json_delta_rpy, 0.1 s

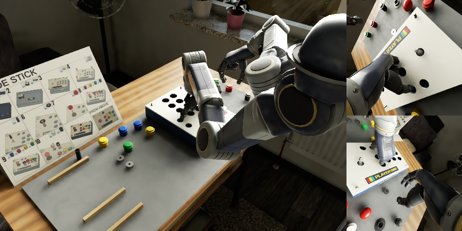R 446 -220 142, 0 1 -100, 89 46 0, 39, tips 15 20 125, 24 74 126, 6 73 126, -10 40 66, -21 39 59. L 487 -21 53, 16 43 -89, -4 90 43, 37, tips 16 -9 125, 16 -76 125, 6 -45 61, -10 -43 56, -22 -42 50. Base. Camera -35 630 715, 53 -58 -62, -73 -68 2

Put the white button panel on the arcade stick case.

{"right": {"position": {"x": 0.0, "y": 6.7, "z": -16.8}, "rotation": {"roll": 0.1, "pitch": 0.0, "yaw": -1.1}, "grip": 0.33, "thumb": {"thumb_x": 0.1, "thumb_y": 9.1, "thumb_z": -1.5}, "index": {"index_x": -1.0, "index_y": -4.7, "index_z": -0.4}, "middle": {"middle_x": 0.0, "middle_y": -5.6, "middle_z": -1.0}, "ring": {"ring_x": 0.1, "ring_y": 0.1, "ring_z": -1.0}}, "left": {"grip": 0.40, "thumb": {"thumb_x": 0.0, "thumb_y": 1.5, "thumb_z": 0.1}, "index": {"index_x": 0.0, "index_y": -1.0, "index_z": 0.3}}}
